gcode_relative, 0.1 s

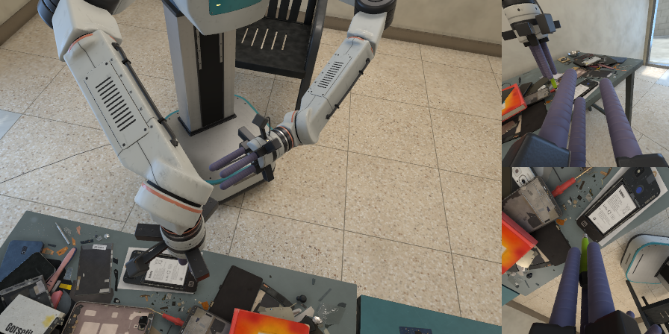R 741 -481 874, 1 0 -100, -59 -81 -1, 13. L 615 -340 902, 9 -100 0, -100 -9 2, 38. Camera 988 -550 1513, -47 36 -80, 55 84 6

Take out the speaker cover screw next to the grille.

T1 G91 G1 X0.2 Y0.2 Z-0.6 A0.0 B0.0 C-9.4 S0.0
